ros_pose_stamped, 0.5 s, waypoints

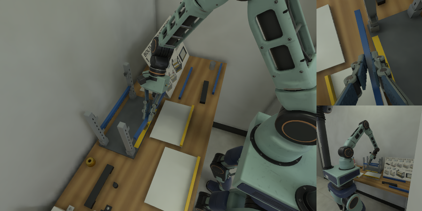R 478 56 959, -3 50 -87, 100 5 0, 11. Base. Camera 216 395 1564, 33 -53 -79, -87 -50 -3
pose: {position: {x: 0.4779, y: 0.0556, z: 0.9587}, orientation: {x: -0.664, y: -0.701, z: -0.179, w: 0.188}}
gripper: {position: 0.0112}
base: {forward: 0.0000, left: 0.0000, turn_left: 0.000}

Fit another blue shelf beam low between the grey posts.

pose: {position: {x: 0.4965, y: 0.0593, z: 0.9547}, orientation: {x: -0.664, y: -0.701, z: -0.179, w: 0.187}}
gripper: {position: 0.0004}
base: {forward: -0.0005, left: 0.0002, turn_left: 0.000}
